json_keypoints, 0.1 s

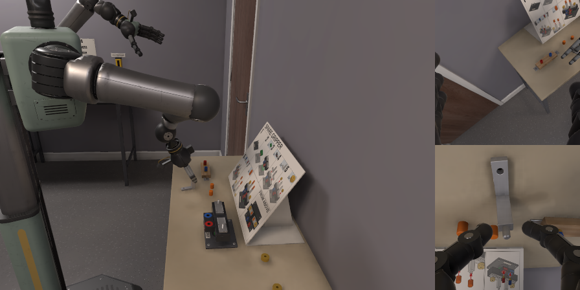R 480 -89 60, 45 1 -89, 10 99 6, 30, tips 0 -25 145, 23 98 133, 0 23 147, -23 99 132. L 449 309 527, 61 -56 -56, -79 -48 -38, 126, tips 0 76 145, 23 -74 147, 0 -74 147, -23 -74 147. Camera 76 -1025 657, 44 80 -41, 88 -47 3
{"right": {"points": [426.0, -90.3, 166.7, 477.3, -113.8, 57.9, 482.5, -64.2, 61.1], "thumb": [0.0, -24.8, 144.8], "index": [23.0, 97.9, 133.3], "middle": [0.0, 22.9, 146.7], "ring": [-23.0, 99.1, 132.3]}, "left": {"points": [375.8, 376.0, 594.8, 391.4, 274.0, 499.5, 506.7, 344.7, 554.6], "thumb": [0.0, 75.8, 144.9], "index": [23.0, -74.1, 146.5], "middle": [0.0, -74.1, 146.5], "ring": [-23.0, -74.1, 146.5]}}

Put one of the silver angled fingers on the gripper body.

{"right": {"points": [426.6, -91.1, 153.9, 478.6, -110.0, 45.4, 482.8, -69.3, 48.1], "thumb": [0.0, -19.8, 144.8], "index": [23.0, 102.5, 128.6], "middle": [0.0, 17.9, 146.7], "ring": [-23.0, 102.2, 129.1]}, "left": {"points": [375.6, 375.8, 595.1, 391.1, 273.8, 499.7, 506.5, 344.4, 554.9]}}
